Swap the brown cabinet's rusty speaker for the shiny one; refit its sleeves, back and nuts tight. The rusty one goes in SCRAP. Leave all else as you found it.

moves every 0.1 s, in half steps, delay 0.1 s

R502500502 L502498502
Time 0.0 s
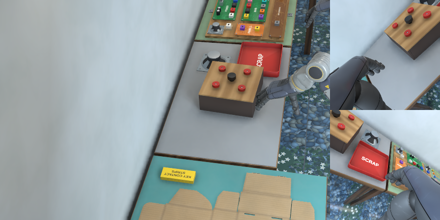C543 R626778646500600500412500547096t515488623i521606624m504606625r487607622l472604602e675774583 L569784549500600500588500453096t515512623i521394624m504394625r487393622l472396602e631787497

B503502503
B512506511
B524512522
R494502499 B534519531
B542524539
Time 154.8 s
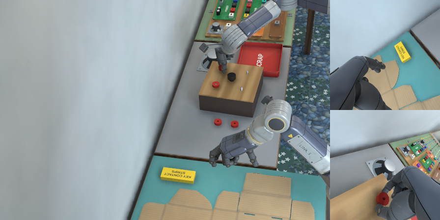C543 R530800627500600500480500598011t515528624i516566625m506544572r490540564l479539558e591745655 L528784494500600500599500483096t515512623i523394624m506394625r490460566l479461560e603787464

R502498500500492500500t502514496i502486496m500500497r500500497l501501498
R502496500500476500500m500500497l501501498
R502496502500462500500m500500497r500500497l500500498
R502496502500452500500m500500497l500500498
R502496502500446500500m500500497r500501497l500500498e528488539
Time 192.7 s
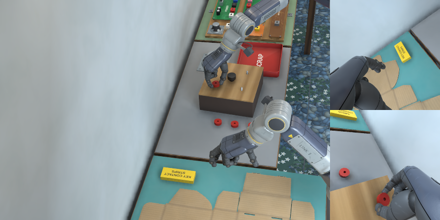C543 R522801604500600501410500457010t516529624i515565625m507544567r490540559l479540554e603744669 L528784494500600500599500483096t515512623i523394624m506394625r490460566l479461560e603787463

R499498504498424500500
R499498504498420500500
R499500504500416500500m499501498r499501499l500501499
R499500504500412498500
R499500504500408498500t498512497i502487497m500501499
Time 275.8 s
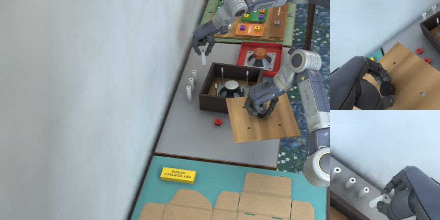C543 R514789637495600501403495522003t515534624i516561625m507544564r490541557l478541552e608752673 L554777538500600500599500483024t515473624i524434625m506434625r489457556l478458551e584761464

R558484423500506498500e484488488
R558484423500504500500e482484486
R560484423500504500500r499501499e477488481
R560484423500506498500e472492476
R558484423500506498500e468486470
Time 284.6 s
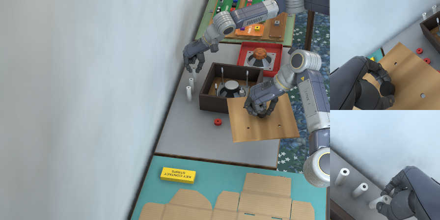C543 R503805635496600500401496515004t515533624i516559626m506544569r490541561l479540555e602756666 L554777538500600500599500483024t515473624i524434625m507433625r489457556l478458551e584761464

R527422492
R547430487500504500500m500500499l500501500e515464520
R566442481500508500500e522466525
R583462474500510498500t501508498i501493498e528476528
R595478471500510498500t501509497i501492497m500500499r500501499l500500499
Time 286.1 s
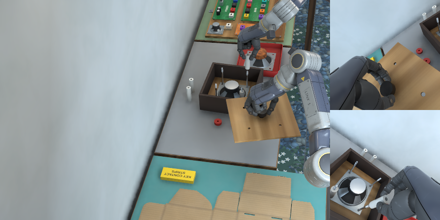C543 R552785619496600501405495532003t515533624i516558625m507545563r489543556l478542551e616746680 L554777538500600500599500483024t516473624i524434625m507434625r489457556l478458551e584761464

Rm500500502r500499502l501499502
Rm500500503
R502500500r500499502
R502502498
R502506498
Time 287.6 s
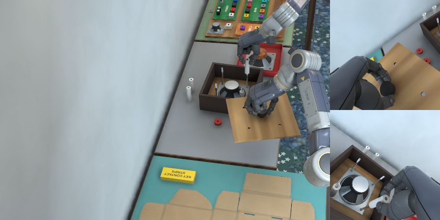C543 R552790619495600502405495532004t515533624i516559626m507544566r490542559l478541553e616749679 L554777538500600500599500483024t516473624i524434625m507434625r489457556l478458551e584761464

R502540502e504516499
R502546500e504516501
R502548500
R502544500
R502534500
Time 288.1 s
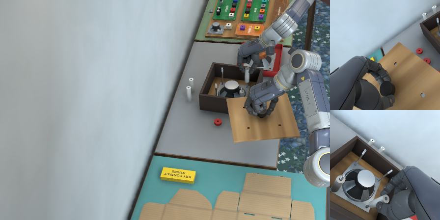C543 R552801619495600502405495532004t515533624i516559626m507544566r490542559l478541553e617754679 L554777538500600500599500483024t515473624i524434625m507434625r489457556l478458551e584761464

R502524500500500500500
R502516500
hold
R502500500
hold
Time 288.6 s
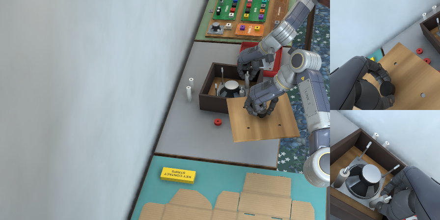C543 R552808619496600502405495532004t516533624i516559626m507544566r490542559l478541553e618758679 L554777538500600500599500483024t515473624i524434625m507434625r489457556l478458551e584761464

hold
Rt501503499i500497499
R502498500t500499500i500499500
R502496500t500498500i500501500
R502494500t500497500i500503500
R502486500t500497500i500504500
R502476500t500494500i500508500m500500502r500500502l500500502 Lt503478493
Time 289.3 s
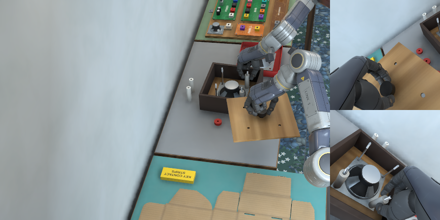C543 R552807619496600502405495532008t516530625i516562626m507545566r490542559l478541553e618758679 L554777538500600500599500483024t515473624i524434625m507434625r489457556l478458551e584761464

R502456500i499506500m500498504r500499504e494472503
R498440500m500499505r500499505
R472446502500496500500m500500505r500499503l500500502
R440464504500492498500m500500502r500500502
R418488507500490498500m500500502r500500502l500500502e474488486
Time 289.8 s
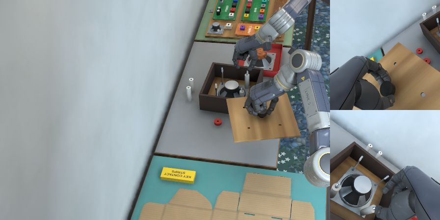C543 R547795620496600502405495530016t515525624i515569626m507543572r490540564l478540556e616751679 L554777538500600500599500483024t515473624i524434625m507434625r489457556l478458551e584761464

R406504509498488500500e471498480
R402510510498488502500l500500501e466506472
R402512510500488502500l501500501e461506467
R402512508500488502500e459504463
R404512507498488502500e458506459
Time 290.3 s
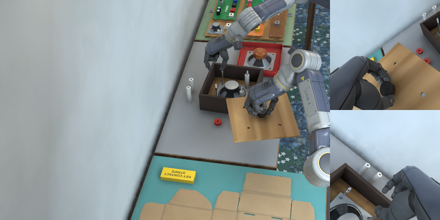C543 R521796622497600501402497519016t515525625i515569626m507543574r490540566l478540558e607750672 L554777538500600500599500483024t515473624i524434625m507434625r489457556l478458551e584761464

R414510508498490502500l500499501e462508459
R430510508500492502500e466506460
R452508507500494502500e476502471
R472504504
R490500501l501500501
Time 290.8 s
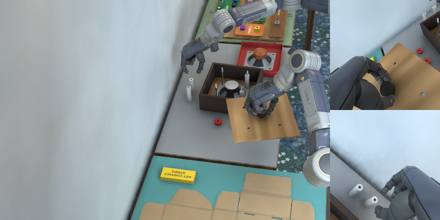C543 R501799624497600500401497511016t515525625i515569626m507543574r490540566l478539559e597751662 L554777538500600500599500483024t515473624i524434625m507434625r489457556l478458551e584761464

hold
hold
hold
hold
R500512500
R500524500500498500500
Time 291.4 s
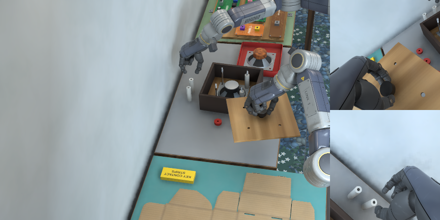C543 R500799624496600500401496511016t515525625i515569626m507543574r490540566l479539560e597751661 L554777538500600500599500483024t515473624i524434625m507434625r489457556l478458551e584761464

R500536498
R502544498
R502540500
R502528502
R502514500
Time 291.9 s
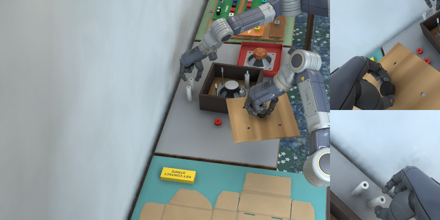C543 R499809623496600500401496510016t515525625i515569626m507543574r490540566l479539560e597757660 L554777538500600500599500483024t515473624i524434625m507434625r489457556l478458551e584761464

hold
hold
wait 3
R502496502
hold
hold
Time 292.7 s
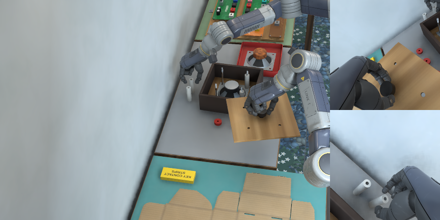C543 R499811623496600500401496510016t515525625i515569626m507543574r490540566l479539560e597758660 L554777538500600500599500483024t515473624i524434625m507434625r489457556l478458551e584761464

hold
Rt500505500i500493500
hold
Rt499505500i500492500
Rt500505500i501492500
Rt500504500i501493500
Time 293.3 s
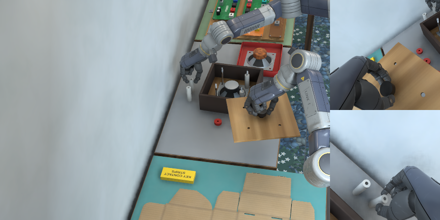C543 R499811624496600500401496510007t515530625i515561626m507543574r490540566l479539560e597758660 L554777538500600500599500483024t515473624i524434625m507434625r489457556l478458551e584761464

Rt500502499i501496498
Rt500506498i501492497m500500499r500500499l500500499
Rt501511497i502489496m500500497r500500497l500500497
R504494501t502513496i502488496
R504484501t502514496m500500497r500500497l501500497
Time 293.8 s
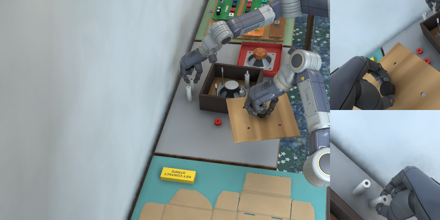C543 R499811624496600500401496510005t515531624i516557626m507543572r490540564l479540558e597758660 L554777538500600500599500483024t515473624i524434625m507434625r489457556l478458551e584761464

R504466499t501509497i501492497m500500497r500500497e498482502
R508448499t500505499i500494498m500500497l501501498e497470505
R518436501502502500500m500500497r500501497l500500498e504468512
R531430504502504500500t501506499m500501498l500501498e513470520
R547432507500510500500e520466529
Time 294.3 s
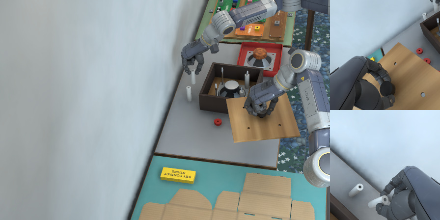C543 R502798624496600501401496511005t515530624i516558626m507544567r490541560l479540554e597752662 L554777538500600500599500483024t515473624i524434625m507434625r489457556l478458551e584761464

R566440509498516500500t501508498
R580448511498518500500t501509498i501493498r500501499
R587454512500518498500t501510497i502491497m500500498
R582470511500516498500t501511497i502490497r500501498l500500499e535480531
R568488507500514500500t501511497i502488496m500500497l500501498
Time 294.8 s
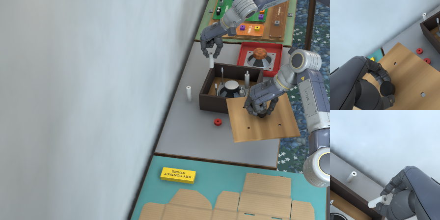C543 R522783627495600501403495526005t516531624i516558626m507545566r490542558l479541553e606745672 L554777538500600500599500483024t515473624i524434625m507434625r489457556l478458551e584761464

R545504504500510498500t501512497i502487496
R520516501r499501499
R506516501t501510497i501490496
R502508500t501507498i500493498
Rt501506498i500495498m500500501r500500501l500499501
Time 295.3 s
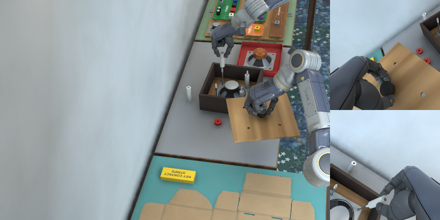C543 R529785628496600501405496531005t515531624i516557626m507545563r490543557l478542551e611744676 L554777538500600500599500483024t515473624i524434625m507434625r489457556l478458551e584761464

Rm500500502
Rm500500503r500499502l501499502
R500500500
R500504500502500500500
R500508498
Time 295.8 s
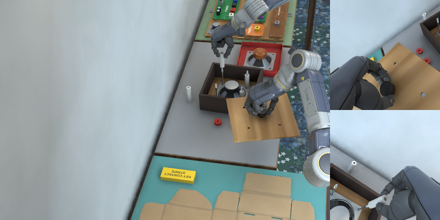C543 R529786628496600501405496531005t516531624i516559626m507545566r490542559l479541553e611745676 L554777538500600500599500483024t515473624i524434625m507434625r489457556l478458551e584761464

R500508498
R502510500
R504510499
R502506500
hold
